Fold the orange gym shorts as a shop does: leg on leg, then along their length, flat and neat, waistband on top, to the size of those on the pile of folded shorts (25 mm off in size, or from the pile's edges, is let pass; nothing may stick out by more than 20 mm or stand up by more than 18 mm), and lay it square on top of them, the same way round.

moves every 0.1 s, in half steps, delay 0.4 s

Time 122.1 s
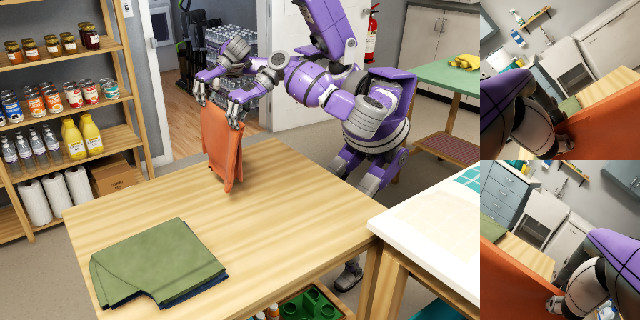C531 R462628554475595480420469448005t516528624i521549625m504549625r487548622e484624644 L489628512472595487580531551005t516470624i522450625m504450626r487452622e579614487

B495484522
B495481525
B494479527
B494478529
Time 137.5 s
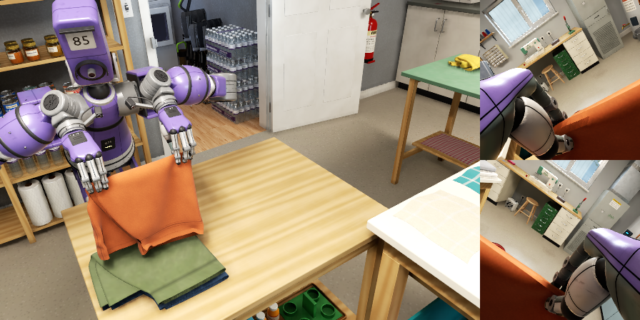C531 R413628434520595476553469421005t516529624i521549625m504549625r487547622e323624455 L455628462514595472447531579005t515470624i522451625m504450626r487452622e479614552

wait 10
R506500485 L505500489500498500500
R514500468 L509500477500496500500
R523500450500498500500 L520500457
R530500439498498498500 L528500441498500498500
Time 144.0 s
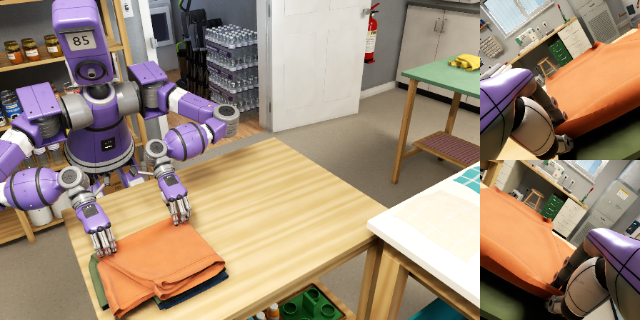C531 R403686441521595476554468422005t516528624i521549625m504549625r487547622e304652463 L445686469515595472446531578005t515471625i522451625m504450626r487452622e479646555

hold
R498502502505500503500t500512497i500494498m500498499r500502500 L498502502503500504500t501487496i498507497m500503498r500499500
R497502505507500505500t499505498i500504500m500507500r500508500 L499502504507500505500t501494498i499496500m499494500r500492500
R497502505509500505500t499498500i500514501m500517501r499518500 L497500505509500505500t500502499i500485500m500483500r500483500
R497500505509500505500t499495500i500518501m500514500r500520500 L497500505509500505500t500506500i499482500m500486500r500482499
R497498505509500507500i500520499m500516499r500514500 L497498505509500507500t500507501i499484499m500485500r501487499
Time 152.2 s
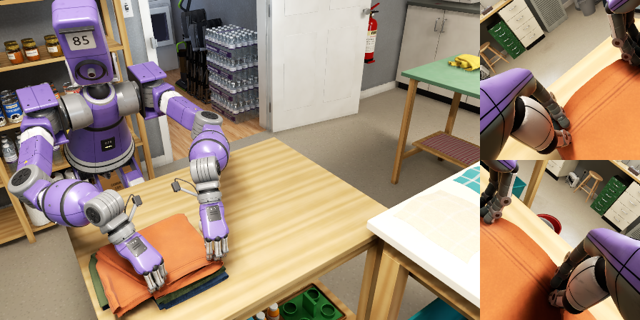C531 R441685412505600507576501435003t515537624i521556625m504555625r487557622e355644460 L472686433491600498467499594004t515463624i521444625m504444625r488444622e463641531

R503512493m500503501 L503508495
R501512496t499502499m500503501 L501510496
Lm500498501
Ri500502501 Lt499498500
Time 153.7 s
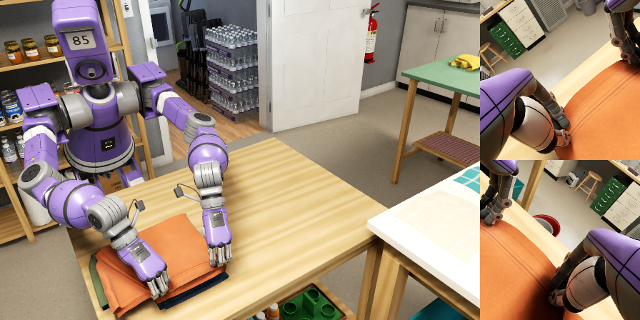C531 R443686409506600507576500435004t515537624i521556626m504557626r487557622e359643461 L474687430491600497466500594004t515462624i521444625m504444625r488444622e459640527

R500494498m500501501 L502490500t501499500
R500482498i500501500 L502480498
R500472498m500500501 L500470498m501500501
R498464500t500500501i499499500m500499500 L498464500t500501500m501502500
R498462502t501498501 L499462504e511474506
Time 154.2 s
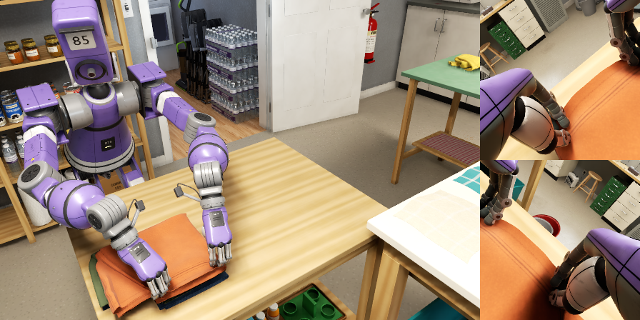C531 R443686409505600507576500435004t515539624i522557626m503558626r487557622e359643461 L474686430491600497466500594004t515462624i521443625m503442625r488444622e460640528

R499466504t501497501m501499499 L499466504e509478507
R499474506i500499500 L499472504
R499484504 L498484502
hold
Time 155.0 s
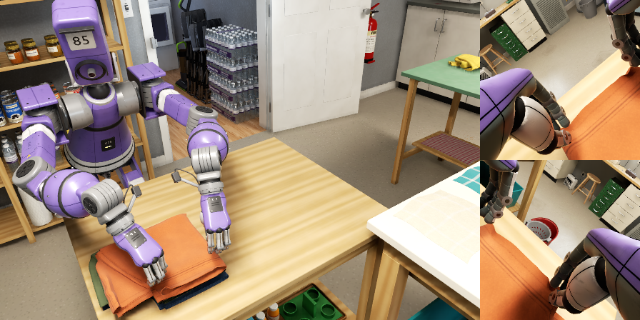C531 R443676410505600507576500435004t515537624i521556626m504557625r487557622e358639460 L474675430491600497466500594004t515463624i521443625m504443626r488444622e462634529

R422510493498510502500 L458510563502490498500
R416516492498510502500 L455516567502490498500
R418516492498510502500 L457516567502490500500
R430516494500508502500 L462516558502492500500e523508535
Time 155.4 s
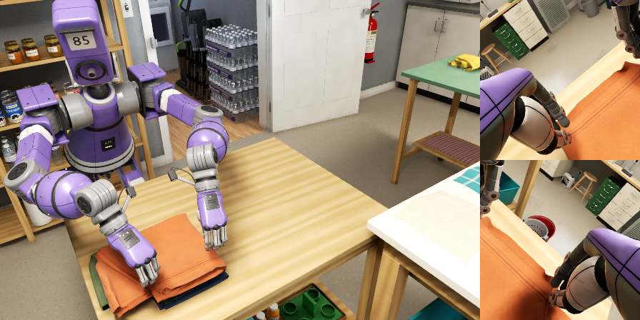C531 R435676409505600505574500433004t515537624i521556626m504557625r487557622e349640457 L470676436493600497463500593004t515463624i521443625m504443626r488444622e468637535

R443516494500508502500 L470518545502492500500e516506526
R469522496 L483522525502496500500e508506513
R490530499 L493530509
R500540500 L500532502
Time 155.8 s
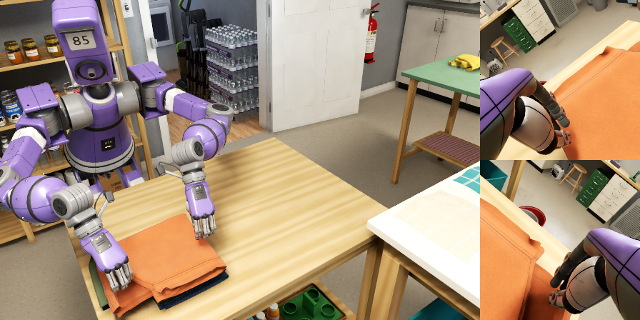C531 R419679408504600503569500427004t515537624i521556626m504557625r487557622e333644456 L461679450495600497457501590004t515463624i521443625m504443626r488444622e475640545

R500540500 L500526500
R500530500 L500518500
R500518500 L500512498
Rm499500500 Li500501500
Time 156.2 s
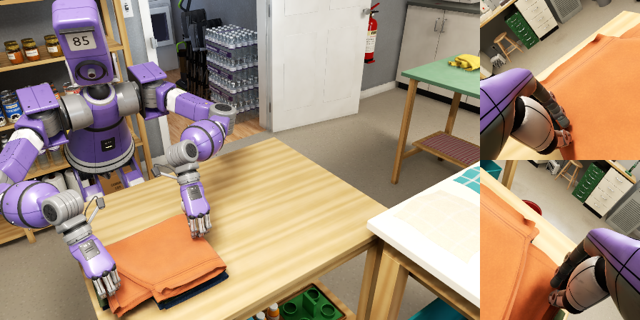C531 R415685407504600503567500426004t515537624i521556626m504557625r487557622e329647456 L459685453495600498455500589004t515463624i521443625m504443626r488444622e476642547

hold
hold
Rm500500501 Lm500500499
R498510500 L500500500
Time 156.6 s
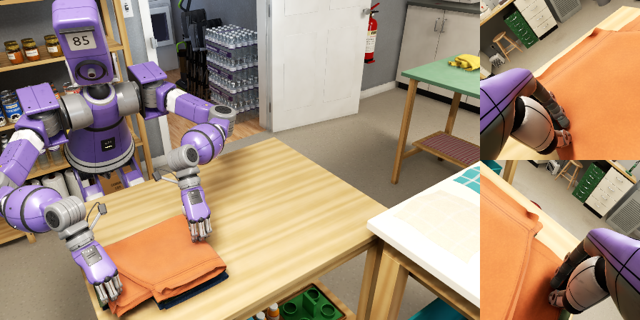C531 R415687407504600503568499426004t515537624i521556625m504556625r487557622e329648457 L459687453495600497455500590004t515463624i521444625m504444626r488444622e476643547

R498502500i500501500e498492498 L500492500t500500501m499500500
R498486500 L500482500
R498464500 L502470500
R494458515500498500500 L488470504500502500500
R484472541500496500500 L467480513500504500500t500500499m501500500
R470488569500494500500 L443490522500506500500
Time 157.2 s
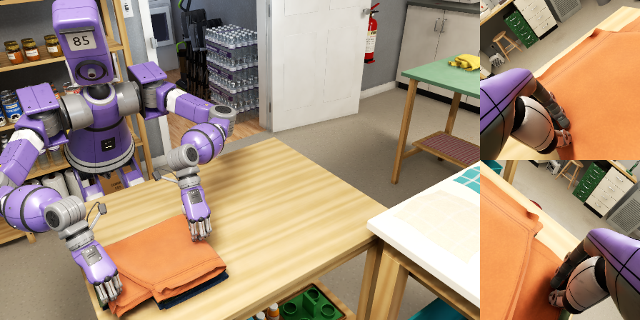C531 R415687407504600503568500426004t515537624i521556625m504556626r487557622e329647456 L459685453495600498455500589004t515463625i521444625m504444625r488444622e476642547

R458494589500492500500 L428494531500508500500
R454496602502490500500e425498511 L418496536500510500500e498498498
R453498606502488500500e427494514 L416498536500510500500e497496494
R456500601502490502500e436494515 L420500534502510500500
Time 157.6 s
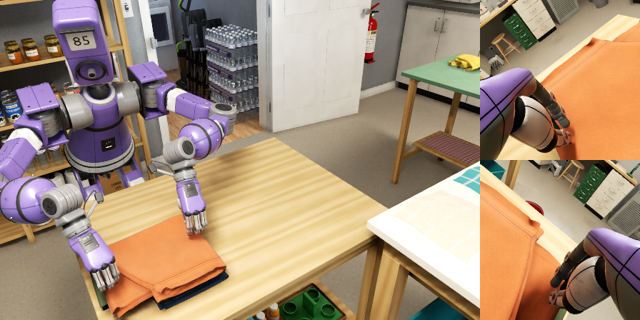C531 R412681415504600503569500428004t515537624i521557625m504556626r487557622e323645456 L453681455495600498458500591004t515463624i521444625m504444625r488444622e476641548

R462502586502492502500 L431502528502510502500
R474510558502494502500 L452510519
R488522528 L477522509
R497530507 L494530501
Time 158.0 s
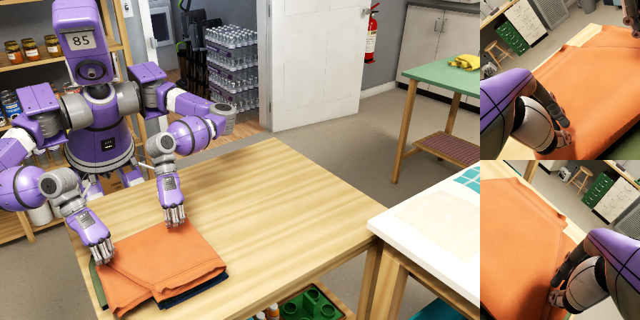C531 R402680435504600503574499433004t515537624i521557625m504556626r487557622e308645459 L437680462495600498464501593004t515463624i521444625m504444625r488444622e476641547

R500530500 L502530498500500500500
R500524500 L502524500
R500516500 L500516500i500499500
R500512500 L500512500m499498501r500499500
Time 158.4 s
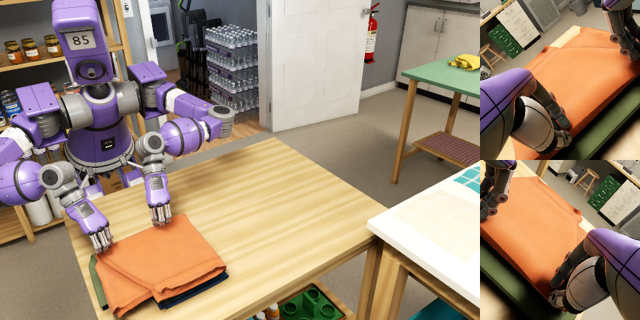C531 R399683443503600504576500435004t515537624i521557625m504556626r487557622e304646461 L430683465495600498466500594004t515463624i521444625m504444625r488444622e475643546

Rm500501500
R500502500 L502504500i500497501r500499500
R500494500 L502496502m500497502
R500484500m500502501 L502484500m500496502r500499500
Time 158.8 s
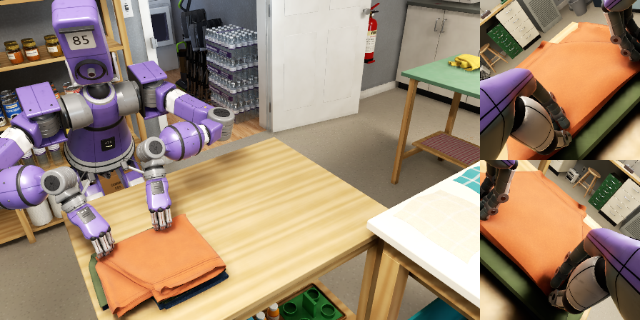C531 R399686443503600504576500435003t515537624i521555625m504555625r487557622e303647461 L430686465495600498466501594003t515463624i521445625m504445624r488444622e475645546

R500472500 L502472500
R511470506 L509470505
R527478518m500499500 L521480517i500501500m500501500
R545488532m500499500 L536490527
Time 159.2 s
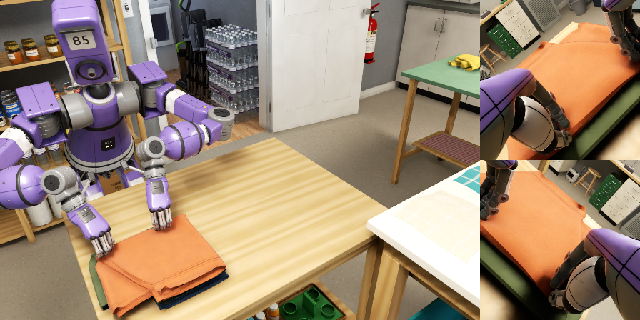C531 R399685443503600504576500435004t515537624i521556625m504556625r487557622e303647461 L430685465495600498466500594004t515463624i521443625m504444625r488443622e475644546

R556494538e557504486 L547494534e529490548
R558498540 L549498533e528490553
R552500537 L543500532
R536508525 L529508522
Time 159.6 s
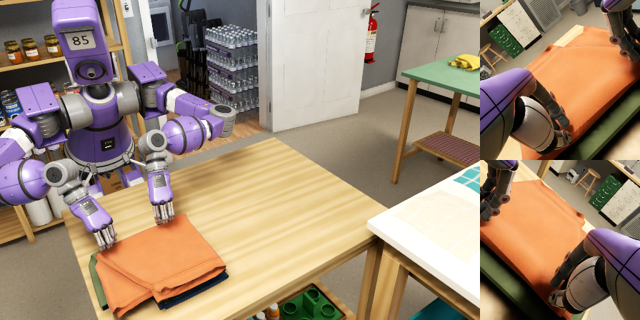C531 R404680446503600504576500435004t515537624i521556625m504556625r487557622e309647459 L434680468495600498466500594005t515463624i521443626m504443626r488443622e477642550

R516522512 L514522510
R504530501 L504530501
R500530500 L500530500
R500522500 L500522500
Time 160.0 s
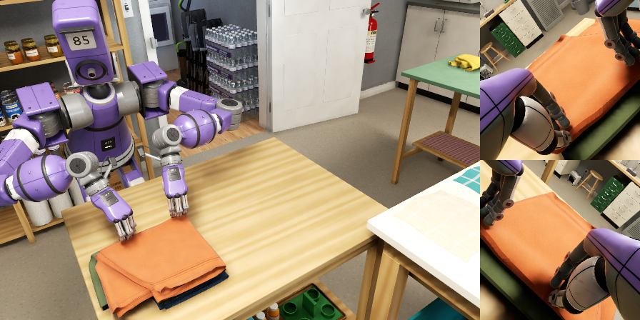C531 R414680453503600504576500435004t515537624i521556625m504556625r487557622e320648457 L443681474495600498466500594004t515463624i521444626m504443626r488443622e482641559

R500518500 L500518500
Rm500501500
R498512500 L500510500m500499500
L500508500
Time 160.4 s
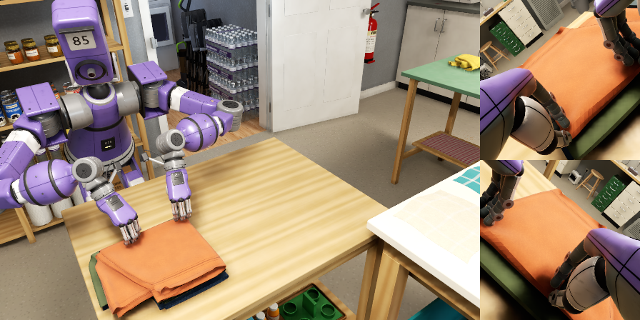C531 R415685454503600504576500435004t515537624i521556625m504556625r487557622e320650458 L444686474495600498466500594004t515463624i521444625m504444625r488443622e482644560

Rm500502501 Lm500498501
hold
Rt500498501 Li500498500
Lm500498502
R500506500 L500502500
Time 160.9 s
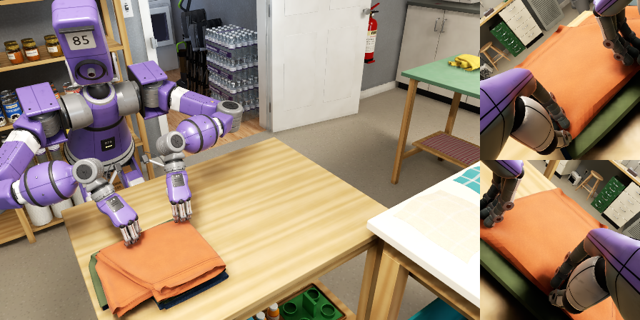C531 R415686454504600504576500435003t515538624i521556625m504556625r487557622e320651458 L443686474495600498466501594003t515463624i521444625m504445624r488443622e482645560

R500498500t499498501 L500494500m500497502
R500488498 L500484500
R500476500t499498500m500502501 L500472500i501499501
R495466497t500499500 L498466498
R486464490500504500500t500501499m500499500 L495464495502496500500i500501500m500501500e497476482
R479460481500508502500 L492462489504492499500m500502499e494472473
R472456476501512504500 L492454485504488497500
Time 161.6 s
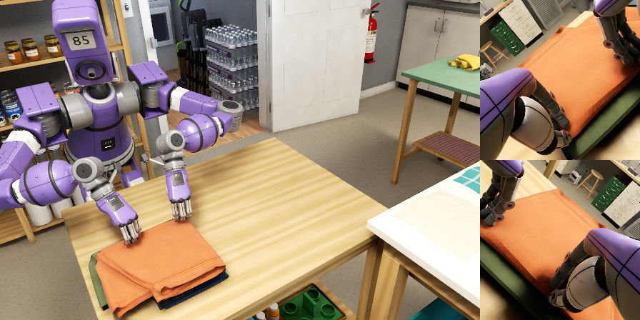C531 R415684454503600504576500435005t515537625i521556625m504557625r487557622e320650458 L443684474495600498466500594005t515463624i521443625m504443626r488443622e482643560

R467446470499514506500 L488446484504486497500
R463442469499514506500 L488442484506486497500
R463440469501514506500e487460496 L488442484506486499500
R465444469501514506500 L488444484506486499500
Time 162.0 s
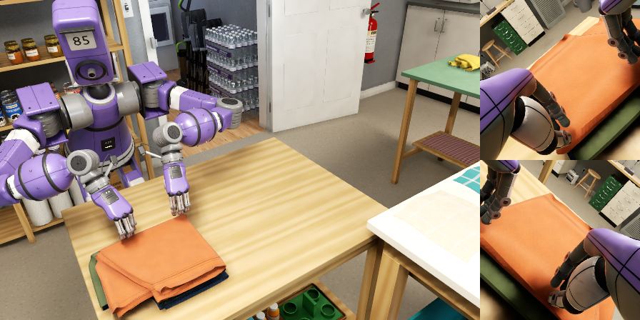C531 R412676451502600504573501432004t515537624i521556625m504556626r487557622e319646457 L442677473495600500463499593005t515463624i521443626m504443626r488443622e481638555

R470450472501514504500 L490448485504488497500
R475460477501510504500 L492460489504490497500
R482472486501506504500 L495472493502492500500
R491486493
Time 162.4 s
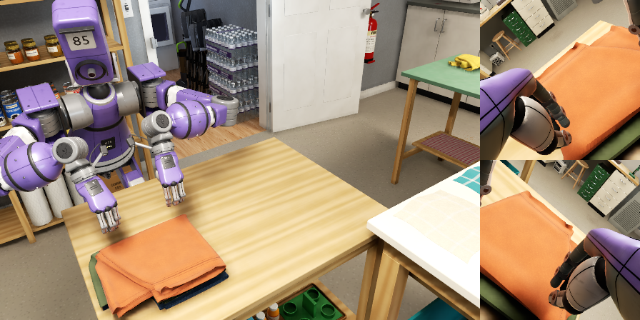C531 R404665445499600504566504425004t515537624i521556625m504556626r487557622e316638456 L440665470496600503454496588004t515463624i521444625m504444625r488443622e477631547

R498498498498502500500 L500496498
hold
R502500500500500500500
R500500500
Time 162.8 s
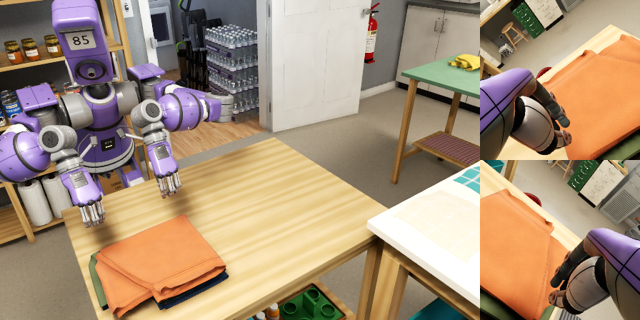C531 R399657441497600505561506421004t515537624i521556625m504556626r487557622e315635456 L438657468497600504448495585004t515463624i521444625m504444625r488443622e474628543

hold
R508504497 L505504493500502500500
R524512486500496498500 L518512481498504500500
R541520476502494498500 L530520469498506500500
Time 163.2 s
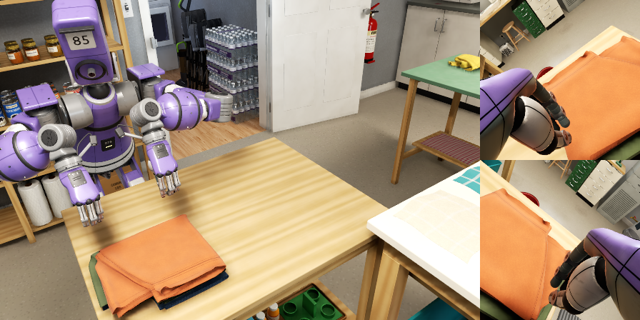C531 R399657441497600504561505421004t515537624i521556625m504556626r487557622e315635456 L438657468497600504448495585004t515463624i521444625m504444625r488443622e474628543

R552528468501492496500 L541528460496508503500e505512507
R560532465501490494500 L544532453496510503500
R565536462499490494500 L549536450494510503500
R567538462499490494500 L549540447494510503500
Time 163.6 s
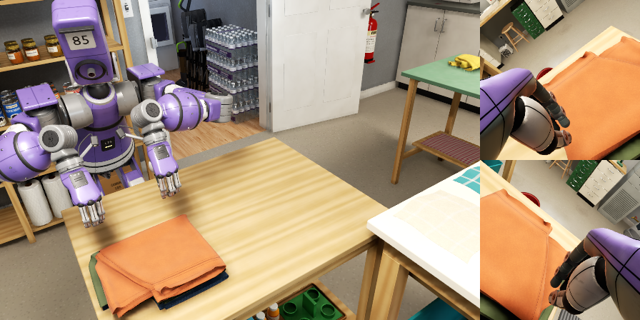C531 R402659439497600504562505422004t515537624i521556625m504556626r487557622e318637456 L441659465497600504449495586004t515463624i521444625m504444625r488443622e475629543

R569544460499488494500e551514501 L551544446494510503500
R565546462501488494500 L547544449494510503500
R561544463501490494500 L545546451494510503500
R558544467499492494500 L542544454494510503500
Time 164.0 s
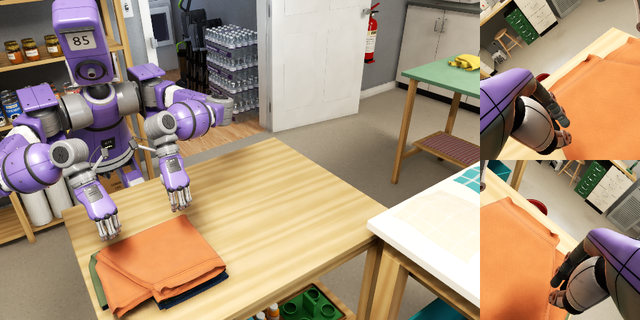C531 R415665432500600505567504426004t515537624i521556625m504556626r487557622e328640455 L450665456495600502455496589004t515463624i521444625m504444625r488443622e474633543

R552542470499492494500 L538544458494508501500
R543538476499494496500 L531536465494506501500
R533532479499496496500 L525532474496506501500
R524526484 L517526479
